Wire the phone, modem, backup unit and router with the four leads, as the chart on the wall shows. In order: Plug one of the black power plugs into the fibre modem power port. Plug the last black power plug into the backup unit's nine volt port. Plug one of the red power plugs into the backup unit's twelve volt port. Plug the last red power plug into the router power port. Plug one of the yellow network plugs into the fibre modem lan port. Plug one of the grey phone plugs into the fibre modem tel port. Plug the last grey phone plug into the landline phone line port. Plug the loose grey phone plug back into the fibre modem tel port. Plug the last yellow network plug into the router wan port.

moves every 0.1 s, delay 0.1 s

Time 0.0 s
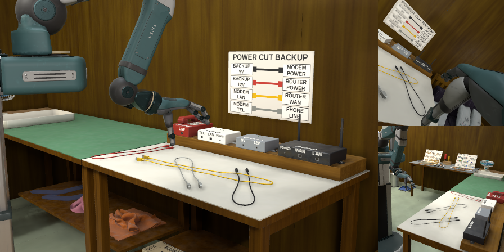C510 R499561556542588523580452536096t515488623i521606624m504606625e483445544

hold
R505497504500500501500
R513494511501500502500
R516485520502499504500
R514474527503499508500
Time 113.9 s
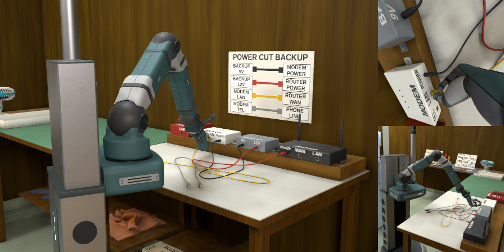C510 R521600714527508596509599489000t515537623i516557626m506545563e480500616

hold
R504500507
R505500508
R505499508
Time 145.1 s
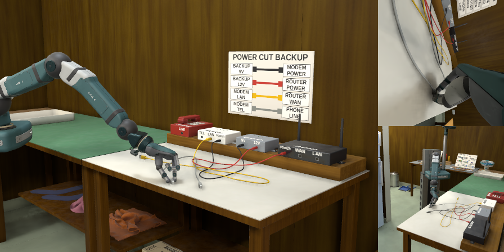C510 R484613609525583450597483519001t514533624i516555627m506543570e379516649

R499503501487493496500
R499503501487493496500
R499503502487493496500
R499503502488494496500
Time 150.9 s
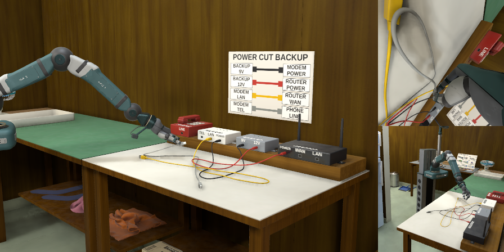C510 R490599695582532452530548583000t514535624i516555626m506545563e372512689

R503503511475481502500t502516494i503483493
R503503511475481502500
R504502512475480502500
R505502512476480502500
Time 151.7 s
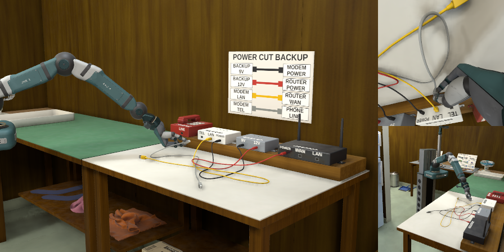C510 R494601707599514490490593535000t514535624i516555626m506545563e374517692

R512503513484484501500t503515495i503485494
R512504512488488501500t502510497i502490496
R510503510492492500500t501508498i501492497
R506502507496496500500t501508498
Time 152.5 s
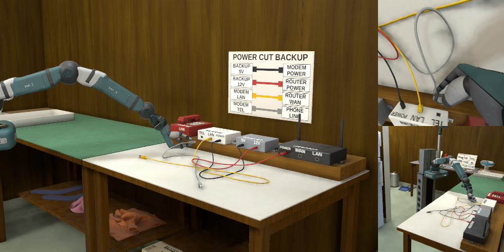C510 R500603714598516510483598509001t514534624i516556626m506545563e376525694

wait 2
R503498504500500499500
R507497509501499497500t502509497
R510496514502499496500
R511496515502499495500
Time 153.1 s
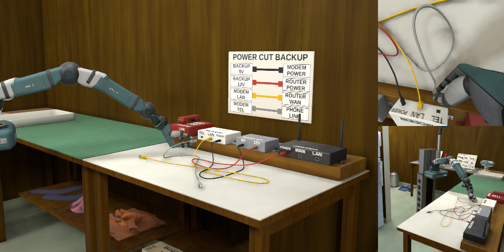C510 R502602717599512511487599510001t515535624i516556626m506545563e377527695

R511496515502499495500i502491497
R510497514502499496500
R508498511
R505499507
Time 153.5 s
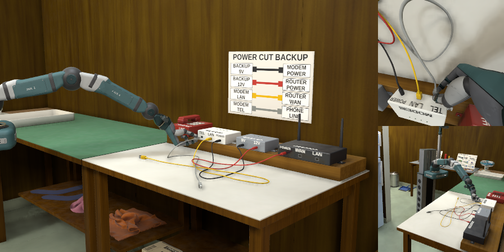C510 R507600722599507513492599512001t515535624i517556626m506545563e378532697

R502500504
R501500502
hold
hold
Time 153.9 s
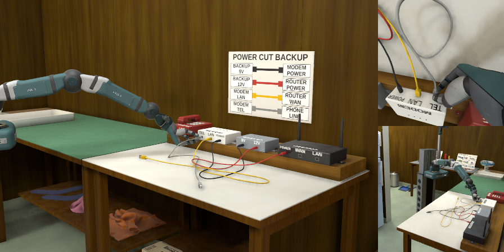C510 R507600724599507513492599513001t515535624i517556626m506545563e378534698

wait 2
R501500501
R502500502
R502500503
R502500502
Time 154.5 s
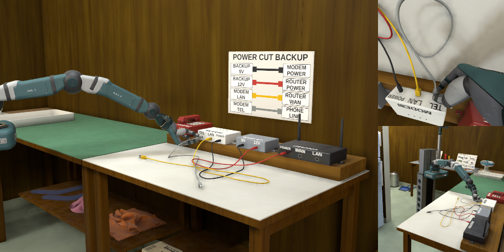C510 R508601724599507513491599513001t515535624i517556626m506545563e378535698

R503499502
R503500503500500500500
R502500503
R502499502t501509498i501490497
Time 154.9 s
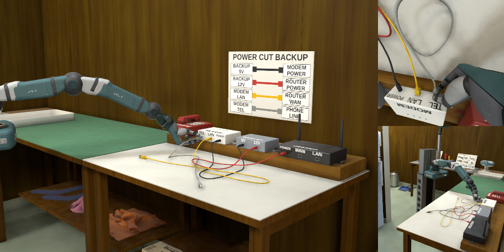C510 R509601725599507513491599513001t515535624i517556626m506545563e379537698

Rt500511497i501488496
R501500501t501513496i502486495
Rt501515495i502484494
Rt502516494i503482493
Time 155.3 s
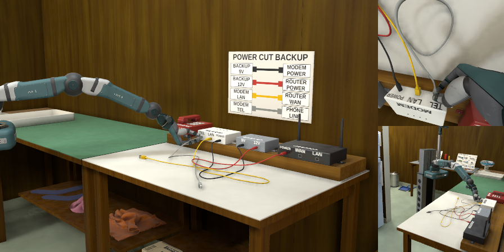C510 R509601725599507513491599513000t515535624i517556626m506545563e379537698

Rt502518493i503481492
hold
R501500501
Rt501517494
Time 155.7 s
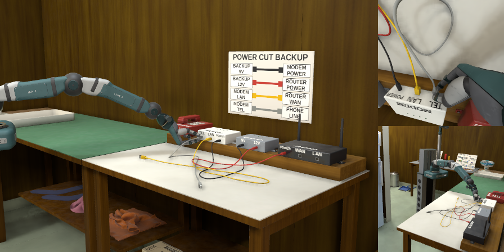C510 R509600725599507513491599513000t516536624i520555626m506545563e379537698

hold
R500500501
R499500502
R498500502500499500500
R497500502
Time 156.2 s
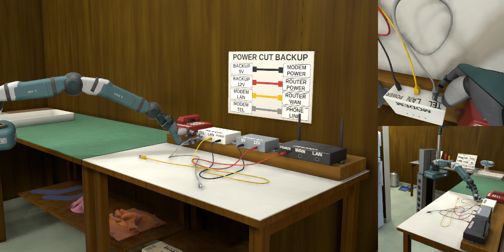C510 R509600726599507513491599513000t516535624i520555626m506545563e379537699

R497500502
Rt502518494
hold
hold
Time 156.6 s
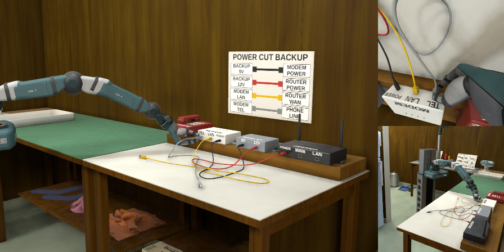C510 R508600726599507514491599513000t516535624i520555626m506545563e378536699

R500500500
Rt502520492i499480491
Rt503521492i500478491
R501500500t502514495i498485494
R502499500
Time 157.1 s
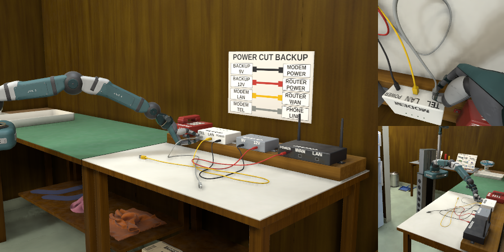C510 R508601726599507514491599513000t516536624i517555626m506545563e378536699

R503498501500500499500t502517494i503482493
R504498503t503521492i504479491
R505498504t503523491i504476490
R505497505t503525489i505474487
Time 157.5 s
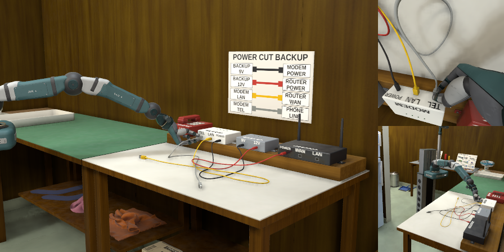C510 R509601726599507514491599513000t516535624i516555626m506545563e379537699

R505497506t504528488i506471486
R505497506i505471485
R505497507
R506497507500499499500
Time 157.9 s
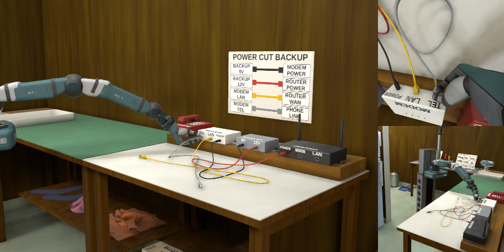C510 R509601726599507514491599513000t516536624i516555626m506545563e379539699

R507497508t502527488i506471485
hold
hold
hold
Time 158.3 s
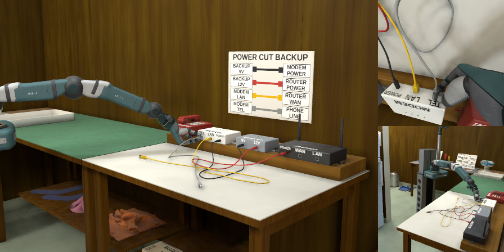C510 R510601728599507514491599513000t516536624i516555626m506545563e379541699

hold
R503497504
R502498502
R500500499500500500500t502521492i504477490
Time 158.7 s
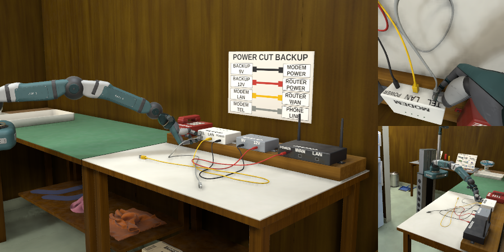C510 R510601727599507514491599513000t516536624i516555626m506545563e379540699

Rt500507498i501492497
Rt501499500i500501500
R501500499t500497500i499503500
Rt500496500i499505500
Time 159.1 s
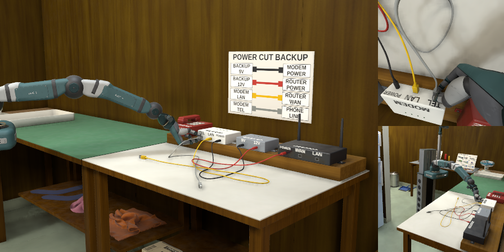C510 R510601727599507514491599513002t516534624i516556626m506545563e379540699

Rt500491500i499511499m500498503
Ri499509499m500497505
Rt500498500i500505499m500499507
R498499500i500501500
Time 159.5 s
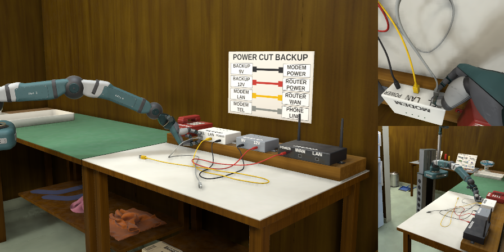C510 R510601727599507514491599513014t515526624i515566625m506542567e379540699

R488498498m500500504
R475496496501500500500m500500502
R464489491501501500500m500500502
R458483488503502501500m500500502
